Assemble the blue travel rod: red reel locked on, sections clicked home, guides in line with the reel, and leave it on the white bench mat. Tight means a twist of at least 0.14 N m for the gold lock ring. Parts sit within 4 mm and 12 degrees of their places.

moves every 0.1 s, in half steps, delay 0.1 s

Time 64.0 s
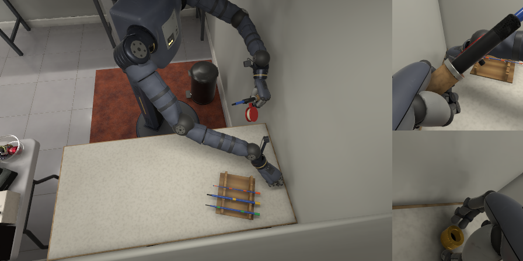C564 R591752313517598488579479442038t515520624i524572625m506572625r490540567l479539559e488698356 L564708384461583461449515584000t514440612i521459567m504461565r490465563l480470557e557681502

Rt500504500i500495500m500495500
Rt500504500i500496500m500495500
Rt500504500i500496500m500495500
Rt500501500i500495500m500499500
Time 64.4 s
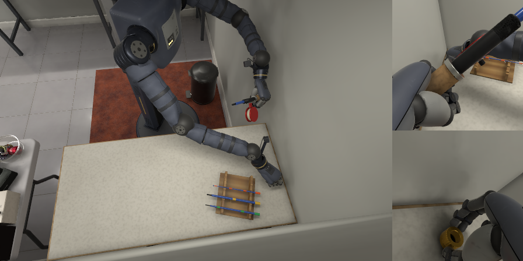C564 R591752313517598488579479442029t515523624i524567625m506567626r490540567l479539559e488698356 L564708384461583461449515584000t514440612i521459567m504461565r490465563l480470557e557681502

Rt500499500i500495500
Rt500504499i500500499m500498499r500500499
Rt500510498i499499499m500495498r500500498l500500499
Rt500509498m500496499r500500497l500500497
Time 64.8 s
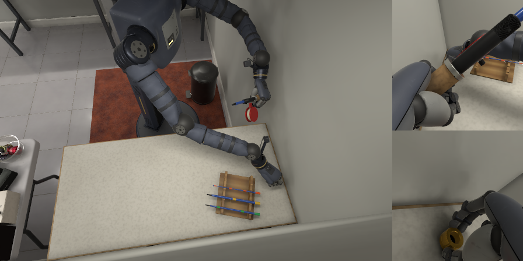C564 R591752313517598488579479442028t515524624i524566625m506567625r490540566l479539559e488698356 L564708384461583461449515584000t514440612i521459567m504461565r490465563l480470557e557681502

Ri500497500r500500497
Rt501508499m500495499r500500497l501500497
Ri500496499r500500497
Rr500500497l501501498
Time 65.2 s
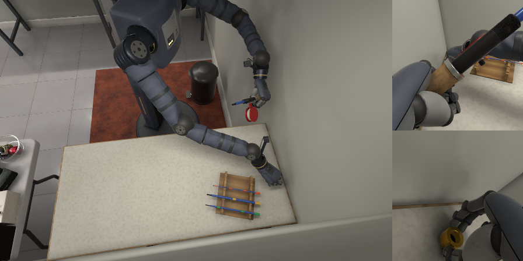C564 R591752313517598488579479442027t515524624i524565625m507566626r490540561l479540555e488698356 L564708384461583461449515584000t514440612i521459567m504461565r490465563l480470557e557681502

Rt501509498r500500497l500500498
R500500500r500500497l500500498
R500492500l500500498
R500478500r499501498l500501498
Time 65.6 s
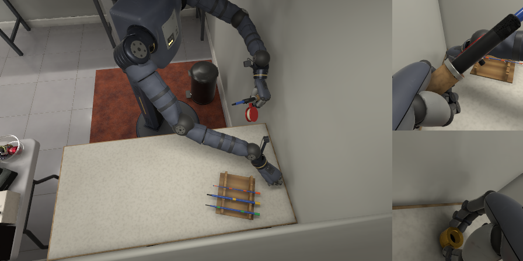C564 R591751313517598488579479442027t516525624i524565625m507566626r491540558l479540553e487698356 L564708384461583461449515584000t514440612i521459567m504461565r490465563l480470557e557681502

R501450498t500510498m499495498
R500428497498500499500l500501499
R495426482490496496500t500511498i499495499m500493498r500501499l500501499
R486438464480492496500e471490464 L498500499501500498500
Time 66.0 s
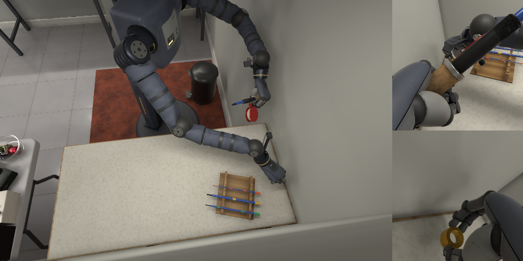C564 R590735310519597482579475445026t515525624i524565625m506566625r490541557l478541551e484697352 L564708384461583461449515584000t514440612i521459567m504461565r490465563l480470557e557681502

R481454449468486494500r500502499 L501502496
R478468441461482490500 L501502493501502498500
R476476442457478489500t501512497 L500500494503502497500
R475472449457478489500 L501500496
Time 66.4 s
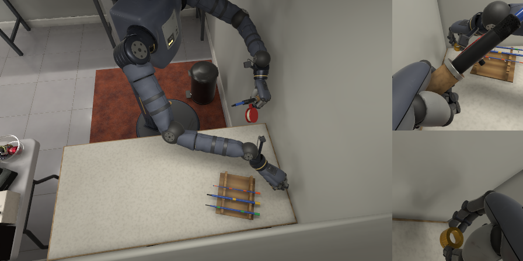C564 R587728298528588461583458464026t515525624i524565625m507566626r490543556l478542551e475697345 L564708383462585463450514585000t514440612i521459567m504461565r490465563l480470557e557681500

R474472456457478491500 L502500494504500498500
R474472463458476493500 L502502494505502497500
R475472470458474493500 L501500493504502495500
R476474479460476491500 L501500493504502495500
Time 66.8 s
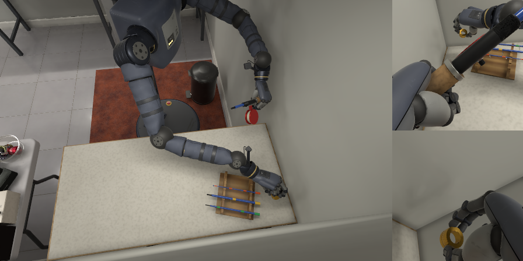C564 R582721289541570442584446495026t516525624i524565625m507566626r490543556l478542551e464697339 L565708382463587466451513586000t514440612i521459567m504461565r490465563l480470557e558679498

R479478487467480492500 L502500494504502498500
R484484491476484495500 L503500497504502498500
R493492496486492498500
hold
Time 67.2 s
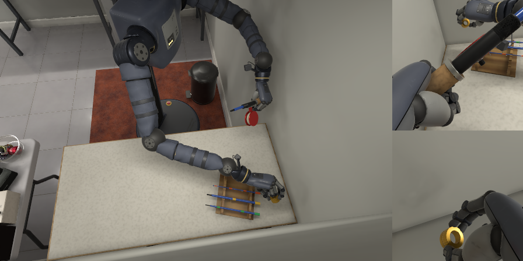C564 R578716287551556435581444515026t516525624i524565625m507566626r490543556l478542551e459697338 L565708381464588469452511587000t514440612i521459567m504461565r490465563l480470557e558678496

L500502500
R500502500
R498500499498498499500
R493494499491494498500 L498500499501500498500
R486490498480488498500 L500500497503500497500
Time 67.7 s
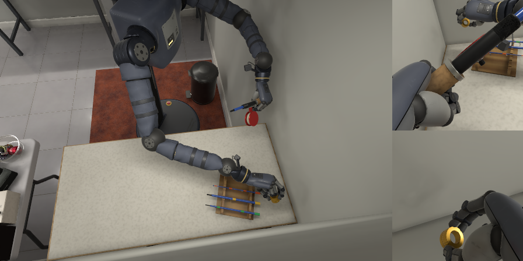C564 R578716287552555435581444517026t516525624i524565625m507566626r490543556l478542551e458698338 L565708381464588469452511587000t514440612i521459567m504461565r490465563l480470557e558678495

R479484500470480498500 L501500493504502495500
R473480503464474495500 L501502490507502495500
R471480506461472495500 L501500490507502495500
R468482509460472497500 L501500490507504495500
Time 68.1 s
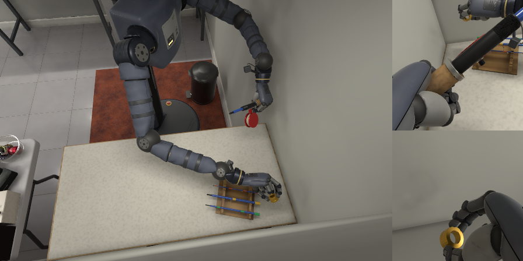C564 R574711287564538433575449542026t516525624i524565625m507566626r490543556l478542551e451698337 L566708379467591474454509588000t514440612i521459567m504461565r490465563l480470557e558676492

R464484514460470497500 L502500491508504494500
R463486515462470498500 L502500491508504494500
R460488518460470500500 L502500489508504494500
R457490521460470500500 L502502489508502494500
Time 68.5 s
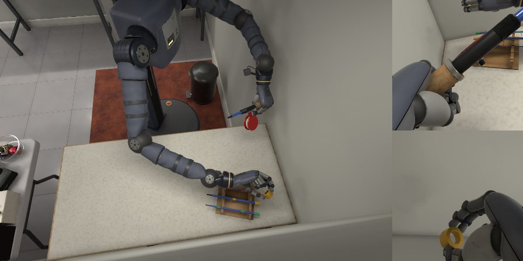C564 R567706290578518440562465571026t516525624i524565625m507566626r490543556l478542551e443696335 L566708377470593480457505590000t514440612i521459567m504461565r490465563l480470557e558673487

R456490523462470501500 L502500489508502494500
R455492524462470501500 L502500491509504492500
R455492527462470501500 L502500491508504494500
R454492529463470502500 L501500490508502494500
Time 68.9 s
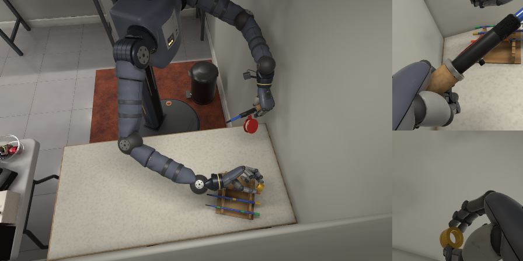C564 R557704296590503457543490590025t516525624i524565625m507566626r490543556l478542551e434692332 L567708375474596488459501591000t514440612i521459567m504461565r490465563l480470557e558670482

R452490530462470504500 L502500489508502494500
R453490533462470504500 L501502490505504494500
R453488533463468502500m499493497 L501502493505504494500
R456486535463468502500 L502500494507502495500
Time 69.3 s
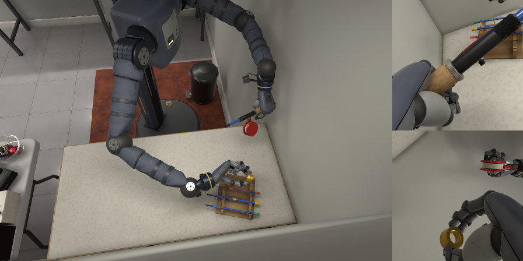C564 R547701304598496478522518596025t516525624i524565625m506566626r490543556l478542551e427684329 L567709373478597494461497592000t514440612i521459567m504461565r490465563l480470557e557667477

R457486537463468502500 L504500493505502497500
R457486537463466505500 L501500493504502495500
R457484540465466504500 L501502493504502495500
R459482541465466504500 L501500493
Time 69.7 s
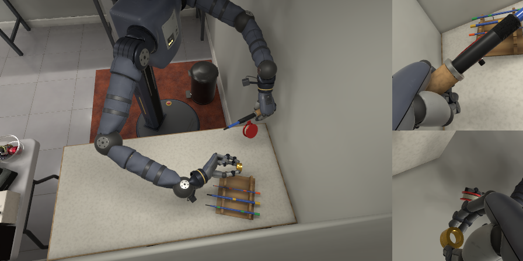C564 R538697313600496505497544590025t516525624i524565625m506565625r490543556l478542551e421674325 L568708372482598498462495593000t514440612i521459567m504461565r490465563l480470557e556665474

R460484542465466504500 L500500494504500498500
R462484544466464502500 L501500496
R460484545468464504500 L501502496501502498500
R460484545466464505500 L501502496501502498500
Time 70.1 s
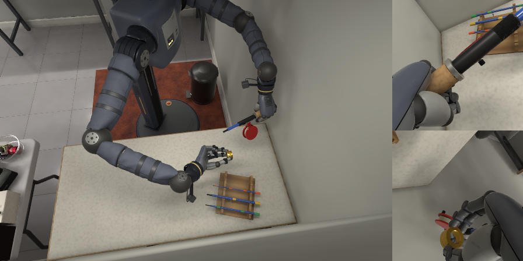C564 R529694324595503531475565571025t516525624i524565625m506565625r490543556l478542551e417661323 L568709370483599501463492593000t514440612i521459567m504461565r490465563l480470557e556664471

R460486545468464504500e490440494 L501500496501502498500
R460488542470464503500 L503500497501500498500
R467492535476468506500 L501500498501500498500
R476494527482476505500 L500500497
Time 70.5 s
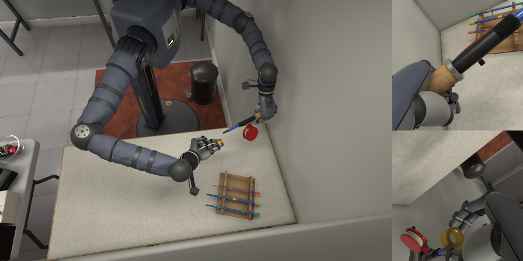C564 R520691334584516552457578545025t516525624i524565625m506565625r490543556l478542551e415652322 L569709369484599503464491593000t514440612i521459567m504461565r490465563l480470557e555663469

R487496515490488502500
R496500505497496500500
hold
hold
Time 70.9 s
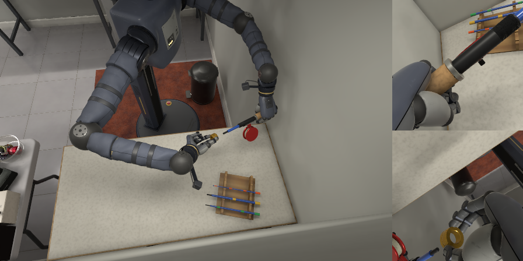C564 R517691337579521558452580536025t516525624i524565625m506565625r490543556l478542551e415653322 L569709369485599503464491593000t514440612i521459567m504461565r490465563l480470557e555663469

Rt500514497i499494498m501492497
Rt501520494i498490497m500489495
Rt501521494
hold
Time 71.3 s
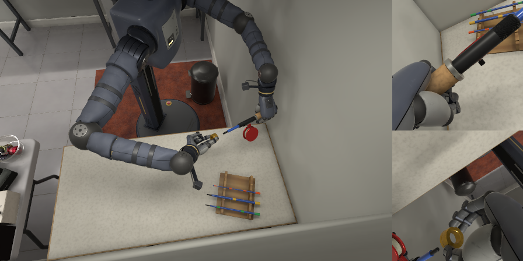C564 R517691337579521558452580536025t515525624i523564625m506565625r490543556l478542551e415653322 L569709369485599503464491593000t514440612i521459567m504461565r490465563l480470557e555663469

hold
R509502505492502493500 L499500502502500501500e503484500
R518500510484504488500 L497500503503500503500e504478495
R529500515473506482500 L496500505507500504500e501476493
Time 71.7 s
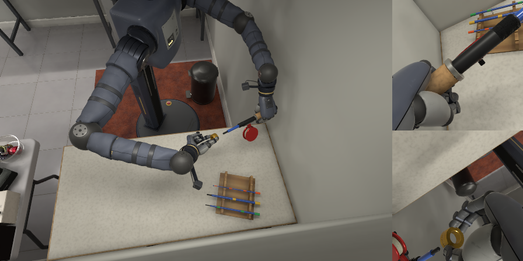C564 R518691337580520557455583533025t515525624i523564625m506565625r490543556l478542551e414655323 L569708369484599504464490593000t514440612i521459567m504461565r490465563l480470557e555661469

R541500523464506477500 L498500506509500505500e499478486
R549500527460502473500 L499498504509500505500
R553500531459500474500 L499498504509500505500e496478486
R553502531457500476500 L496500505510502506500
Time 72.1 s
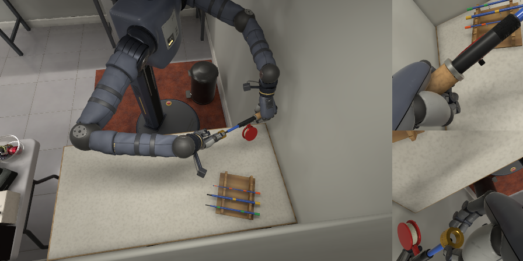C564 R528690342585520549472595511024t515525624i523564625m506565625r490543556l478542551e415651322 L568708370480597511464483592000t514440612i521459567m504461565r490465563l480470557e554658466

R550504528457500476500e547378488 L498498506509502505500e496478486
R541504526465498480500e556396496 L498500506506500505500
R531502522475498486500e550422501 L500500503505500504500
R518502513485500492500e530456502
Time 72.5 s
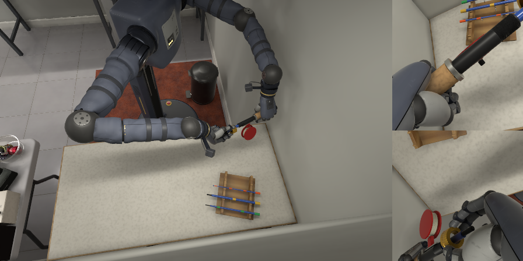C564 R538690347587519545487598483024t515525624i523564625m506565625r490543556l478542551e426629320 L567708372477596517466475591000t514440612i521459567m504461565r490465563l480470557e553655463

hold
hold
L499500502
hold
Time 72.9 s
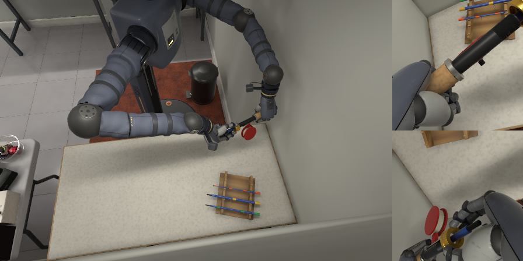C564 R539691348588519544490597479024t515525624i523564625m506565625r490543556l478542551e428627321 L567708371476596518466475591000t514440612i521459567m504461565r490465563l480470557e553655463

hold
R503502503
R505502504
R506502505500502500500
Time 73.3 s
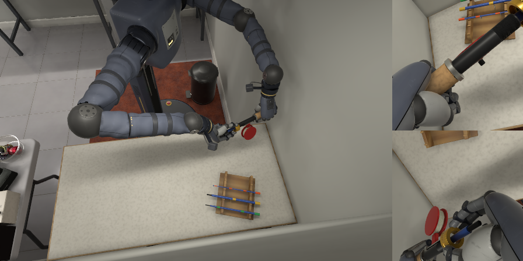C564 R540690349588519544490597478024t515525624i523564625m506565625r490543556l478542551e429626321 L567708372477596518466475591000t514440612i521459567m504461565r490465563l480470557e553655463

R508502507
R511502509t500522493m500490496
R513504509
R513504509
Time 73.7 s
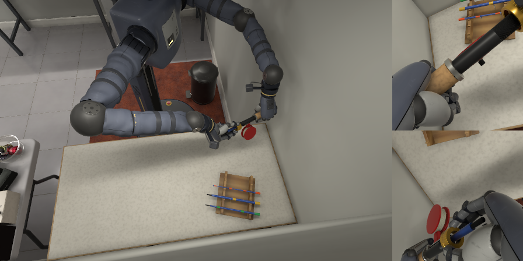C564 R542691350588519543489597479024t515526624i523564625m506565625r490543556l478542551e433622321 L567708372477596518466475591000t514440612i521459567m504461565r490465563l480470557e553655463

R513502509
R511502509t502521494m500489496
R508502507
R505502504 L500500500500500500500
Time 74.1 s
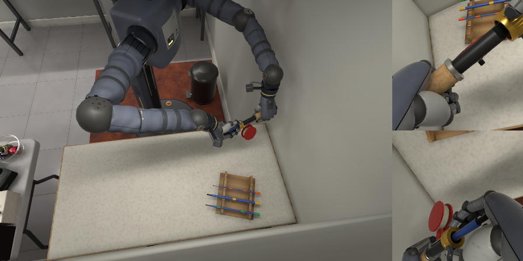C564 R544691351588519543489597479024t514526624i523564625m506566625r490543556l478542551e437620321 L568708372476596518466475590000t514440612i521459567m504461565r490465563l480470557e553655463

hold
hold
R487500497 L484500494
R475500492 L470500489
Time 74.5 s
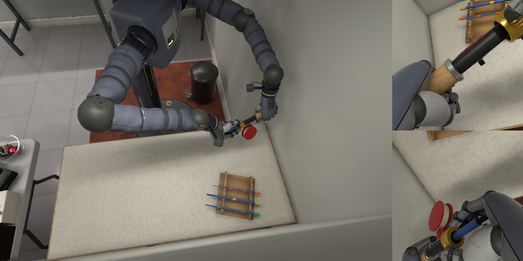C564 R544691351588519543489597478024t514526624i523564625m506566625r490543556l478542551e435621321 L568708372476595518466474590000t514440612i521459567m504461565r490465563l480470557e553655463

R468502491t503521494m500488496 L464500487
R470502489 L464500487
R471502488 L467502487
R475502492 L471502488
